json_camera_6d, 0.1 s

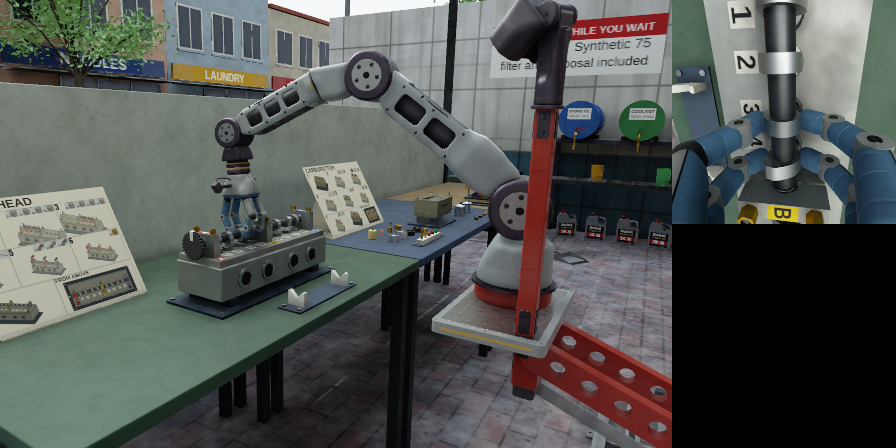R -236 20 1289, 7 99 14, -84 -1 54, 24, tips 18 -21 146, 18 19 145, -18 19 145, -18 -21 145. Base. Camera 441, 2 -98 -20
{"arm": {"position": [-0.236, 0.020, 1.289], "rotation": [-0.534, 0.156, -0.831, -0.842, -0.013, 0.539], "gripper": 0.024, "thumb": [0.018, -0.021, 0.146], "index": [0.018, 0.019, 0.145], "middle": [-0.018, 0.019, 0.145], "ring": [-0.018, -0.021, 0.145]}, "base": [0.000, 0.000, 0.000]}

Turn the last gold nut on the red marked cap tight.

{"arm": {"position": [-0.236, 0.018, 1.289], "rotation": [-0.535, 0.159, -0.830, -0.841, -0.012, 0.540], "gripper": 0.009, "thumb": [0.018, -0.009, 0.141], "index": [0.018, 0.004, 0.139], "middle": [-0.018, 0.004, 0.139], "ring": [-0.018, -0.005, 0.139]}, "base": [0.000, 0.000, 0.000]}
